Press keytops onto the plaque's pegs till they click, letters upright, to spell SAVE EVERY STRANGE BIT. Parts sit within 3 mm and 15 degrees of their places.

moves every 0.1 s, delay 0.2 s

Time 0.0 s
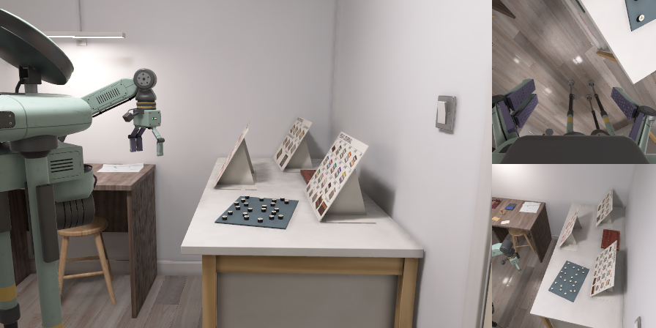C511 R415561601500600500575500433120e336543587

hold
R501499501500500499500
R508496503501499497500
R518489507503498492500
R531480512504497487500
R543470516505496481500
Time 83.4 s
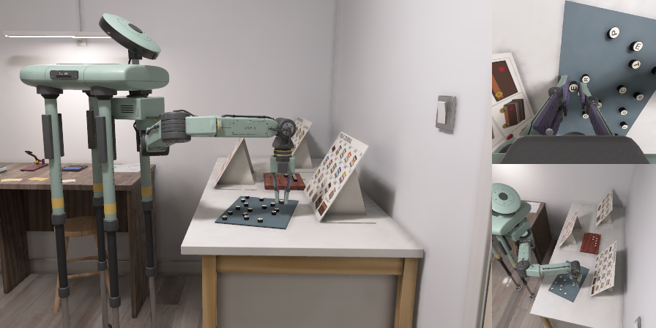C511 R530599614500600500400500509016e444536588

R508500569501499500500e532495522
R508500569501499500500e534497525
R509500571501499500500e536498529
R509500569500499500500e536498533
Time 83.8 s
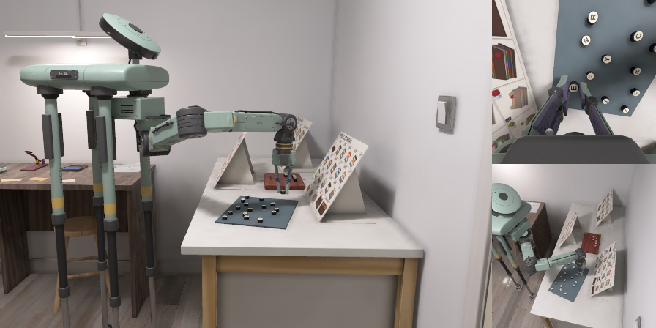C511 R534599646500600500400500507016e458534597

R508500570500499500500e535499536
R508500569e533499539
R508500571501499499500e533501543
R508500568501498499500e530502545
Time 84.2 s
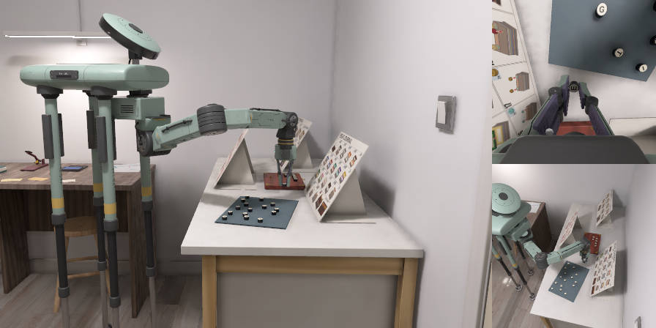C511 R538599676499600499400499506016e474533613

R508500569e529503550
R508501569500499500500e526505553
R508502570e523506557
R508503565e518507555
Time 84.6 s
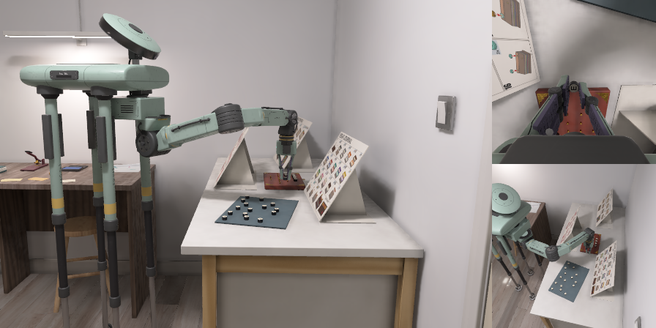C511 R541599701500600500400500504016e487534634

R507504557501499499500e513508549
R506506546e509508541
R504506534e506508531
R503504519e502503517
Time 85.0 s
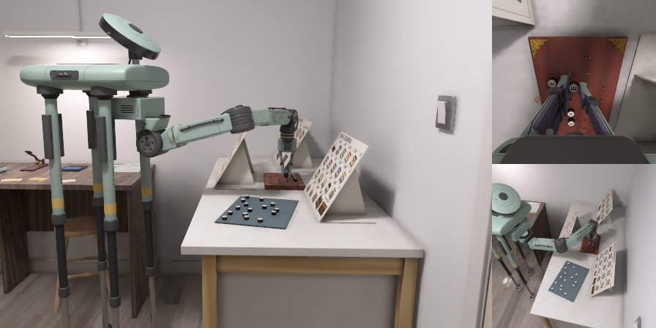C511 R544600728499600500400499503016e493538656

R502502509e501501509
hold
hold
R500500500
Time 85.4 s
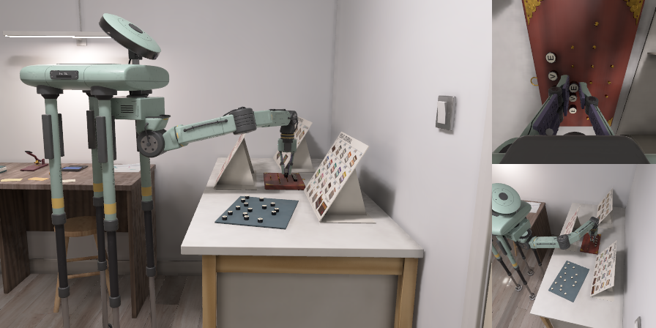C511 R546602735500600500400500503016e494539661

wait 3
R501502500500499500500
R501507500
R501510501500499500500
R500510501
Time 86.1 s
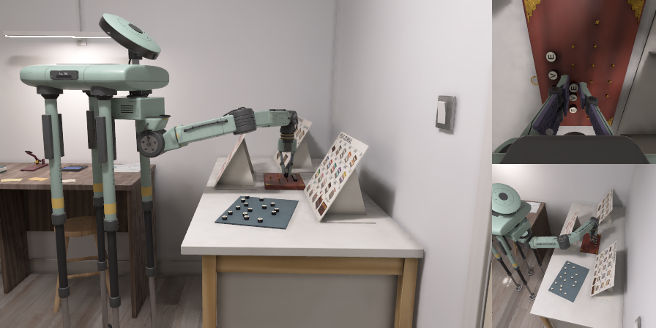C511 R546602735500600500400500502016e494540661

R500507501
R500505500
R500503500500500500510
R500500500500500500505
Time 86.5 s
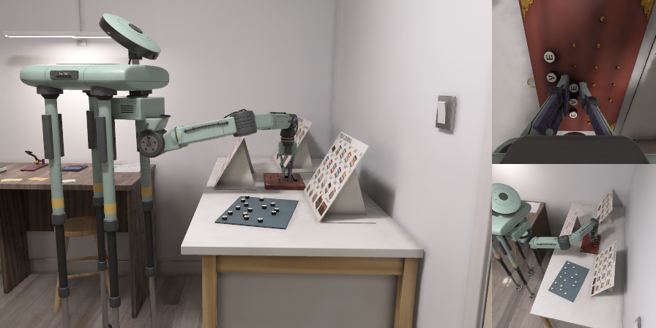C511 R546606736500600500400500501016e495541661

R500496500
R501491500
R501490500500500500487
R500493500
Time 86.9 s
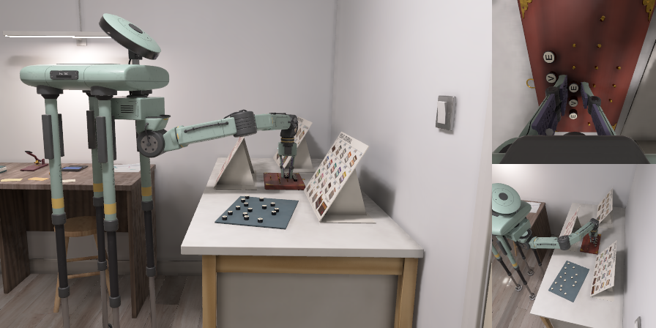C511 R546605736500600500400500501022e495541661

hold
R500501500
R500503500
R500503500
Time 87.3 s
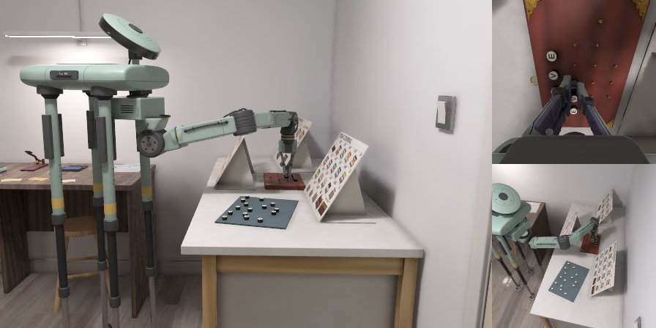C511 R546603736500600500400500501008e494540661

R500508500
R500517500
R500519500
hold
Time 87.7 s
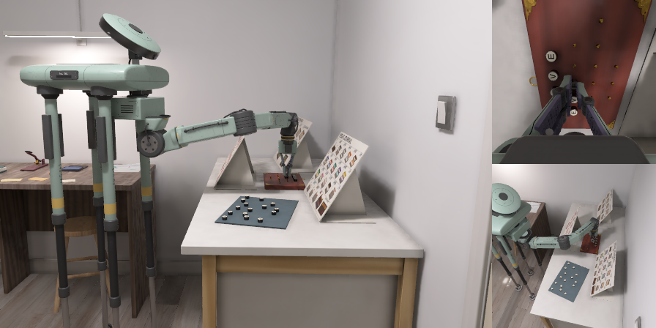C511 R546605735500600500400500501007e495541661

hold
R500504500
R499491498
R498483491e497488492
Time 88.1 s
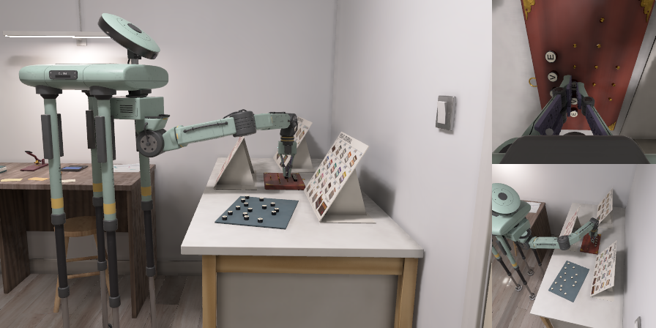C511 R546605735501600500400501501007e495542661

R496479480500500500516
R494485463
R492492449e489489450
R490496437500501500500e484490442
